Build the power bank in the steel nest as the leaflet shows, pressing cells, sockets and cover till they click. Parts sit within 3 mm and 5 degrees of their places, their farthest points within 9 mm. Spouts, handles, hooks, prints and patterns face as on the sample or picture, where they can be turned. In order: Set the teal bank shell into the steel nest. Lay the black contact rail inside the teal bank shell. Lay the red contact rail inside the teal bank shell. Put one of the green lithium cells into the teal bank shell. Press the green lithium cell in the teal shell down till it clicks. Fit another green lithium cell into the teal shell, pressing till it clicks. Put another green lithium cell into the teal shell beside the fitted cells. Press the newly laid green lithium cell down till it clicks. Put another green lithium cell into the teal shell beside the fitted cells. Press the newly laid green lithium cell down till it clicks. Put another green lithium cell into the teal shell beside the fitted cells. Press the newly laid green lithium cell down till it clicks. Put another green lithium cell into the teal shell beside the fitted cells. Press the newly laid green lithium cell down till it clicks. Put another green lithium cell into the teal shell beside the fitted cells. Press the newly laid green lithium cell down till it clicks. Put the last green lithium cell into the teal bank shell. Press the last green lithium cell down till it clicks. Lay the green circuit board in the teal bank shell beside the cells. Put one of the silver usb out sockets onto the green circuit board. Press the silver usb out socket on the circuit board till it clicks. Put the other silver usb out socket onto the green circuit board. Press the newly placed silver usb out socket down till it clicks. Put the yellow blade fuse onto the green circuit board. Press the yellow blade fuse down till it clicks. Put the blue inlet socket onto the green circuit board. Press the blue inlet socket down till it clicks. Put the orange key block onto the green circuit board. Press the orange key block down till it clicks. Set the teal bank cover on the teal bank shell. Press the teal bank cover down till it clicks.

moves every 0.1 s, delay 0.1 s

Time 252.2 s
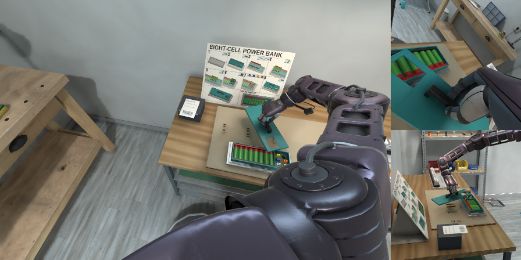C557 R578649353504600500403504478009t512528605i520549606m505550605r491536547l482535543e587572305

R491499464500463499500t503515495e508487496
R490499463500463499500
R489498462500463499500
R489499462500464499500
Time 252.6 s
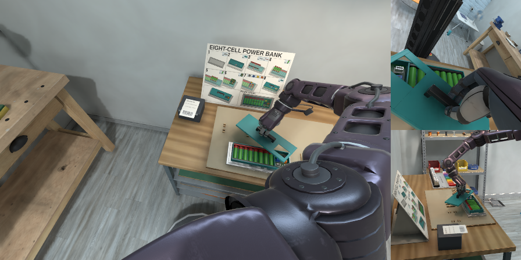C557 R574650339505600503426505433009t513528605i520549606m505550605r491536547l482535543e591568302

R490499463500465499500
R490501465500466500500
R491505469500470500500
R494511479500480500500
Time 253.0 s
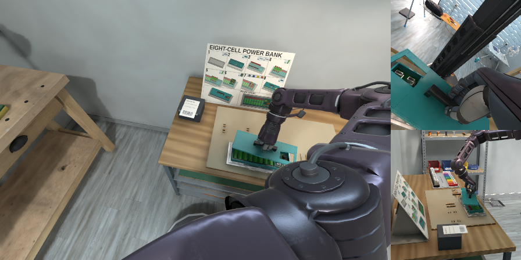C557 R571650325504600505466506406009t513528605i521549606m505550605r491536547l482535543e594564299

R497514490500491500500
R498510497
hold
R499499500500500500500
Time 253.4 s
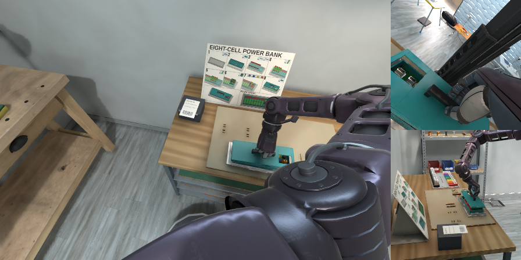C557 R570654321503600506479506402009t513528605i521549606m505550605r491536547l482535543e594565299

hold
R499499500
R499502499
R499506499500501501500
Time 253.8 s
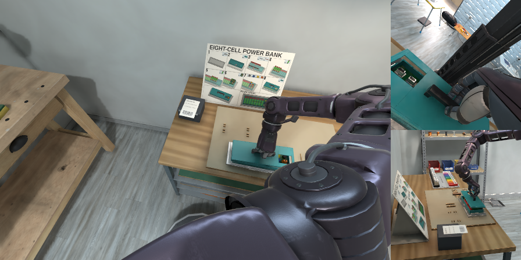C557 R570654321503600506479506402009t513528605i521549606m505550605r491536547l482535543e594565299

R500508500499502502500
R500508500499502502500
R499506500
R499504499500501501500
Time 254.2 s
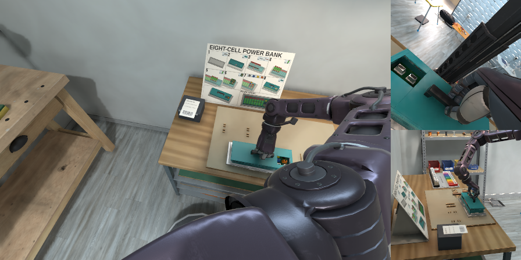C557 R570658321501600505477505403009t513528605i521549606m505550605r491536547l482535543e593567300

R499502499
R500501499
R501500500
R502500501
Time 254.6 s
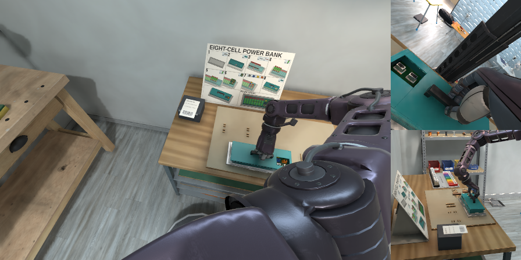C557 R570659321500600505476504403009t513528605i521549606m505550605r491536547l482535543e593568300

R502499502
R502499502
R502500502m500493496
R501501501498500501500
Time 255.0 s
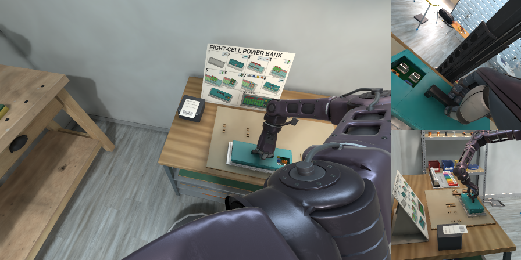C557 R571659322500600505476504403009t513528605i521549606m505550605r491536547l482535543e593568300

R501501501497500502500
R501501501497500502500
R501502501497500501500
R500501500498500501500
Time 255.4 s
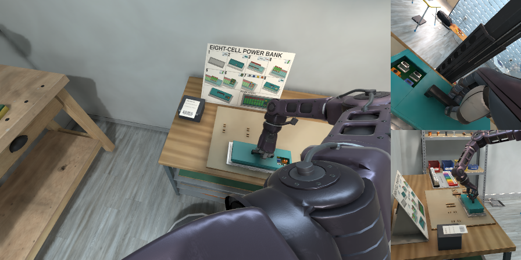C557 R572660322497600500476500403009t513528605i521549606m506550605r491536547l482535543e591570301

R499501499
hold
hold
R499495500
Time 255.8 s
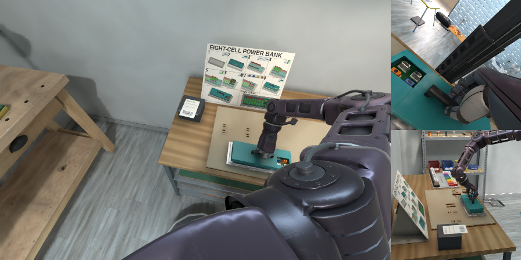C557 R572660322496600500476499403009t513528605i521549606m506550605r491536547l482535543e591571301

R499490500
R499488500
R499489499
R499493499
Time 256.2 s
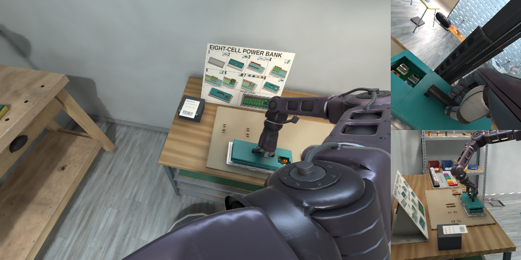C557 R572656322497600500476499403009t513527605i521549606m506550605r491536547l482535543e592568301

hold
hold
hold
R499499499
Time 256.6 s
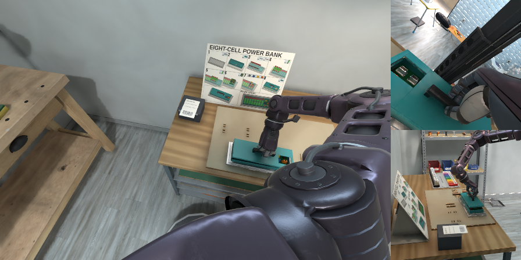C557 R571656322497600500476499403009t513527605i521549606m506550605r491536547l482535543e592568300

hold
R497501498502500498500
R495504496504499496500
R494505495504499495500
R495505496504500496500t503515495i498491497m499494498
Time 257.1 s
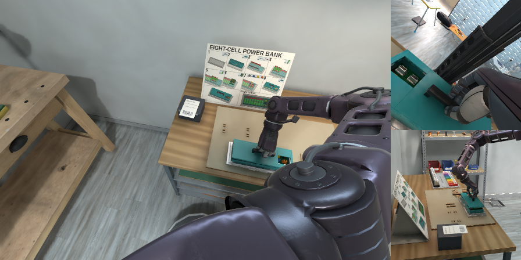C557 R571656322499600502476502403009t513527605i521549606m506550605r491536547l482535543e593568300

R496504497503500497500
R498503498
R499502500
hold
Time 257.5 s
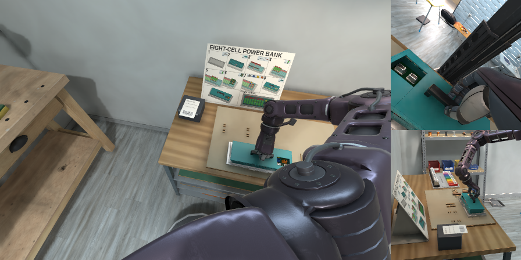C557 R570658321503600506477507403009t513527605i520549606m505550605r491536547l482535543e593568300

R501500501
R502499501
R503499502
R503499502
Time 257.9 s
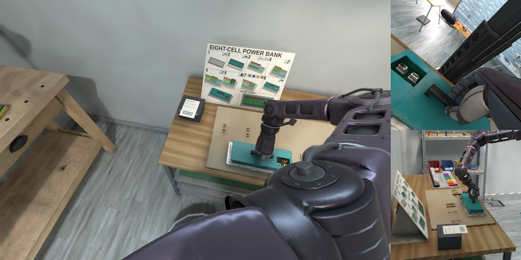C557 R570659321503600506477507403009t513527605i520549606m505550605r491536547l482535543e593568300

R502500501499500501500
R501501501498500501500
R501502501497500502500
R501502501497500502500
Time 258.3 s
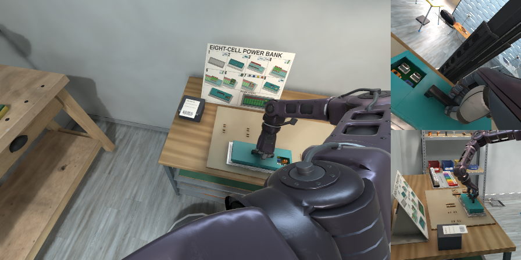C557 R571659322502600504477505403009t513528605i520549606m505550605r491536547l482535543e592569301

R500501500497500501500
R500501500498500501500
hold
hold
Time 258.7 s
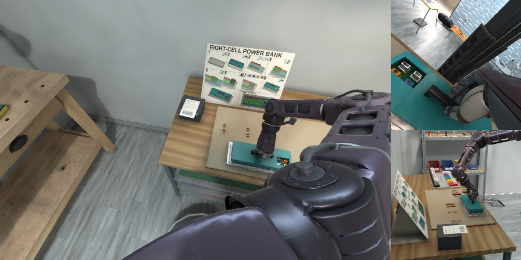C557 R571660322500600501477501403009t513528605i520549606m505550605r491536547l482535543e591571301

hold
Rt501508498i499496499m500497499
Rt500501500i500501500m500499500
Rt500498500i500502500m500502500
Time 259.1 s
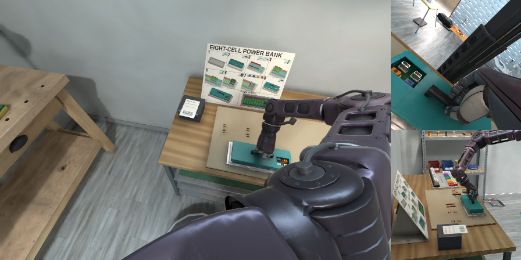C557 R571660322499600500477500403009t513527605i520549606m505550605r491536547l482535543e591571301

Rt500496500i500504500m500504500
R499500499t501496500i500504500m500505500
Ri500505500m500504500
Rt500499500r500498502l501498502
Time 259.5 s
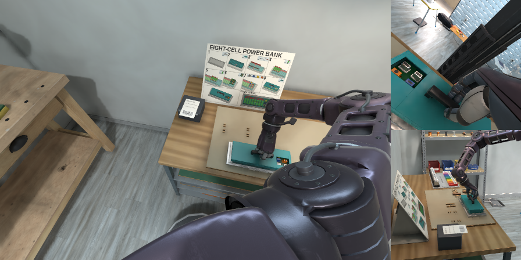C557 R571660322500600500477500403017t513524605i520553606m505554606r491536547l482535543e591571301

Rr500498505l500499504
Ri500500499r500499504
Rt500501500l500500502
R500495500r500500502l501500501
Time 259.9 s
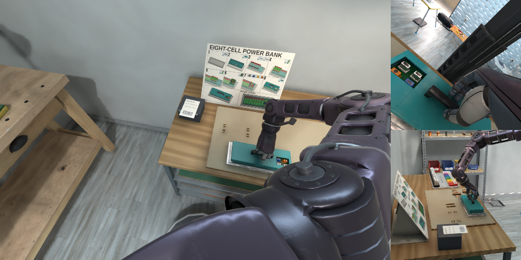C557 R571660322500600500477500403021t513523605i520556606m505556606r491534551l481533546e591571301

R500488501l501500501
R501487505500499499500l500500502
R502494510499498499500r500500502
R502503511499498500500
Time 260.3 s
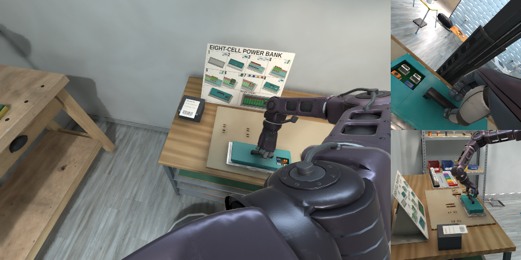C557 R572657323500600501477500403020t513523605i520556605m505556606r491534553l482533548e591569301

R500510508r500500502l501500501
R499512503
R498515501m500499500
R498517501i499500501m500500501l500500501
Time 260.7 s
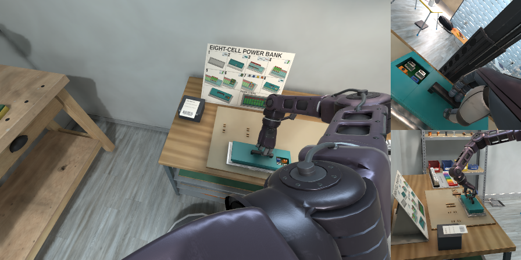C557 R573658326500600499479499402019t513523605i520555604m505555604r491534555l482533549e589572304

hold
R499515504i499502503
Ri500504503m500503503
Rm500504503
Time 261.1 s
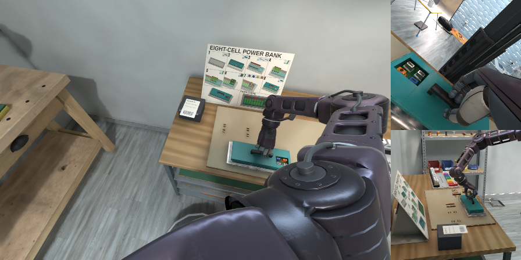C557 R573659327500600498479498402017t513523605i520553603m505553603r491534555l482533550e589573305

R499514504t500494500i500511503m501510503
R499508504t500482500i500526502m501525502
R499500503i500529501m501529501
R498487499i499530498m500528499e508483497
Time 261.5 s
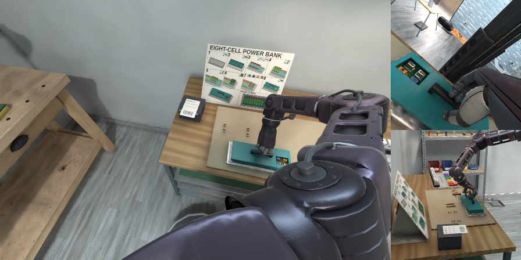C557 R573658327500600498479498402027t513517605i520557605m505558605r491534555l482533550e589573305

R499473493i499527497m500509499e512472496
R504462485i500499499m500495499e518465488
R509464478i501490501m500490500e521469481
R509475478i501488501e518478480
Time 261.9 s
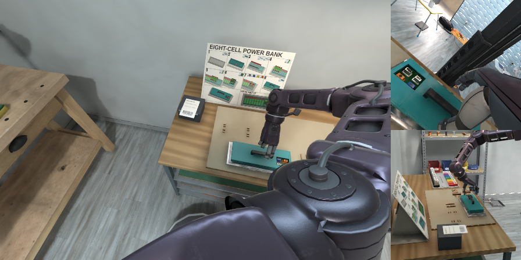C557 R574648323500600500479500402062t513505605i519582604m506578605r491534555l482533550e595561299

R507486482
R505492486
R505492488
R505491488
